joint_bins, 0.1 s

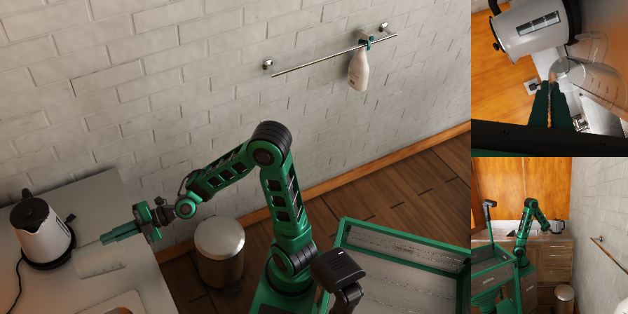R joints 34 13 32 137 -45 -30 75, 834 138 146, 77 61 -19, -43 28 -86, 5. Camera 223 696 1442, 20 -60 -77, -95 -32 1

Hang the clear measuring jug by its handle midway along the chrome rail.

128 120 127 125 132 139 139 8
